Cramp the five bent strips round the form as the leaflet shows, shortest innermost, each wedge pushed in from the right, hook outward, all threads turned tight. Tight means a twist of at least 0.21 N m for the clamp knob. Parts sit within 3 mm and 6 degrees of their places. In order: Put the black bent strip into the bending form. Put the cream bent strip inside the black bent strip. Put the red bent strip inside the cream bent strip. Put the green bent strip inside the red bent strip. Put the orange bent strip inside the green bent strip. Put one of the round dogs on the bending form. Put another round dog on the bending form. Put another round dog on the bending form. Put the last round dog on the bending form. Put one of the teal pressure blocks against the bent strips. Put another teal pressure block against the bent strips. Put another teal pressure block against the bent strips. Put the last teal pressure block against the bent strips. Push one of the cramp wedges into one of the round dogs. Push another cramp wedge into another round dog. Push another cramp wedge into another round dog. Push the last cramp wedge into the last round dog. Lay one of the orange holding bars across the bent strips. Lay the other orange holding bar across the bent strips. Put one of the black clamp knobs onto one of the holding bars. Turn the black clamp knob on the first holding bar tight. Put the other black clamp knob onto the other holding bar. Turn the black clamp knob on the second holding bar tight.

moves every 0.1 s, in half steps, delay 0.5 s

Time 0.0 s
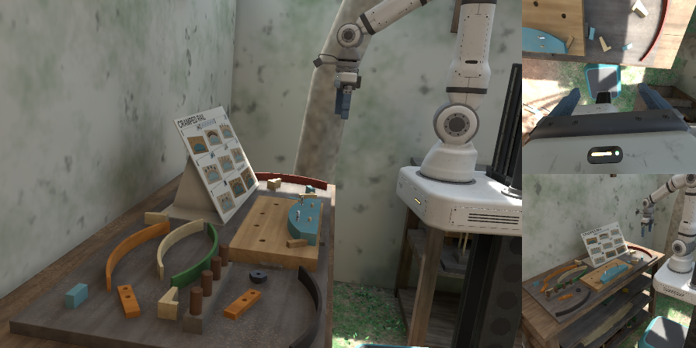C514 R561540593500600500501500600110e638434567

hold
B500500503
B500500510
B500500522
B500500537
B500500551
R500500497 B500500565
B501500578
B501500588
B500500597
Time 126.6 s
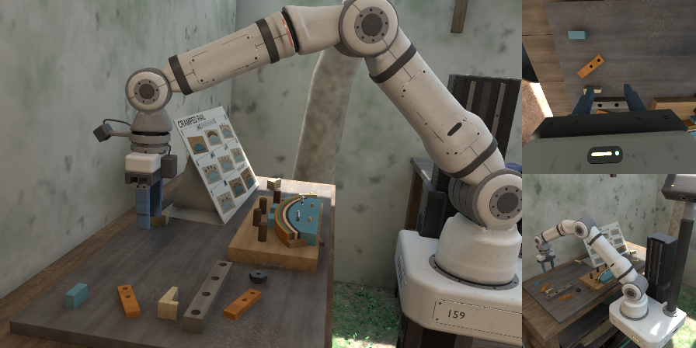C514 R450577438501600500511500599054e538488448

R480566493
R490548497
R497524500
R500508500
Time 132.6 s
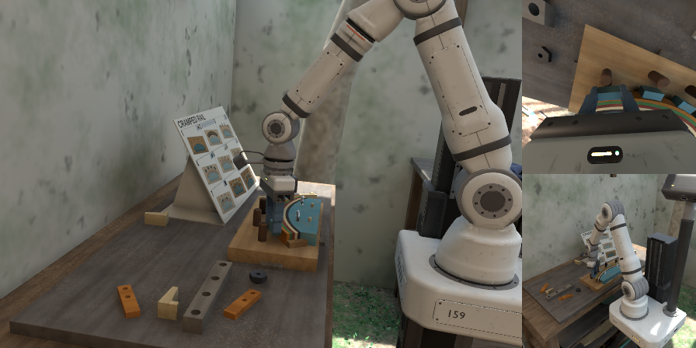C514 R511596491500600500473500596039e569466471

R500500500500500500500
hold
hold
hold
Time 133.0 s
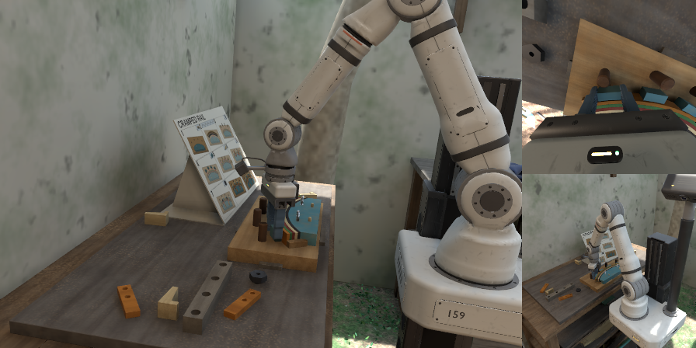C514 R512599492499600500473500596039e567466472

R500498500500500500515
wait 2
R500500500
R502496499
R503484500499500498500
R502466499
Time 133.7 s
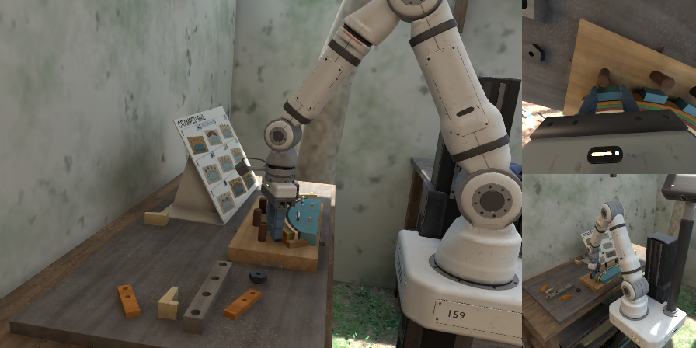C514 R512599492499600500473500596041e567466472

R498450494
R489444479500502500500
R470450455500506500500
R452464431500512500500
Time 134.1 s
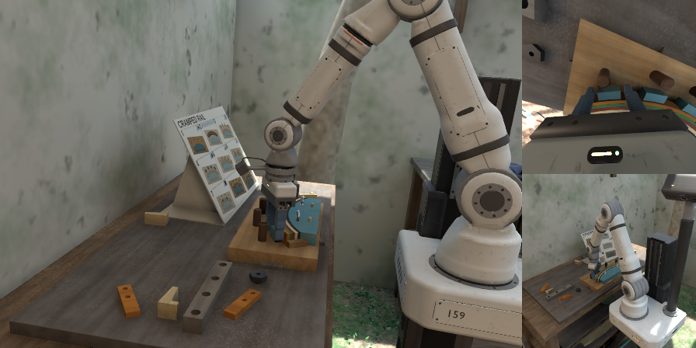C514 R512599492499600500473500596054e568466472

R439480411500518500500
R430490400500520500500
R428496397500520500500
R429500395500520500500
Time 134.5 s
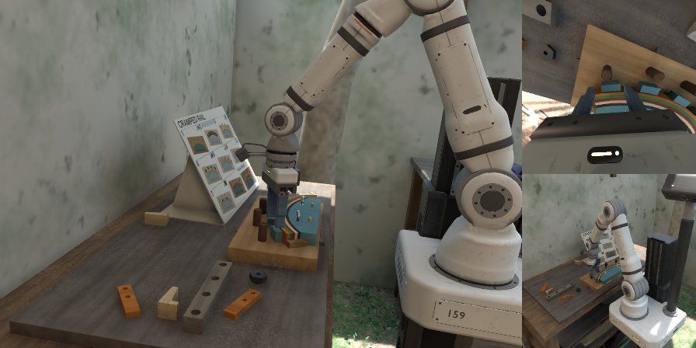C514 R511589490500600500473500596054e574463469

R429502395498520501500
R427502395498522501500
R427504395498522501500
R429508398498520501500
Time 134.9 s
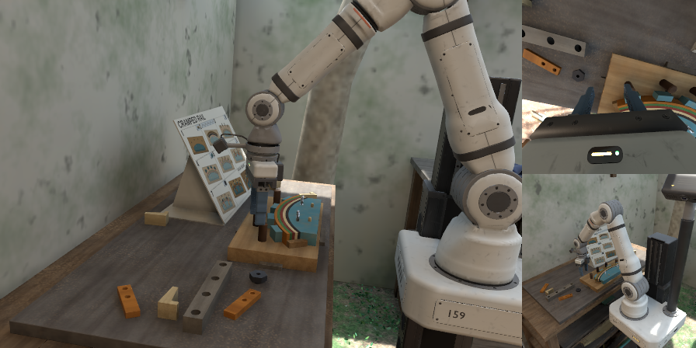C514 R499584472500600500485500599054e570464462

R431514401498518501500
R438526414500516500500
R456542436500512500500
R473550462498508501500
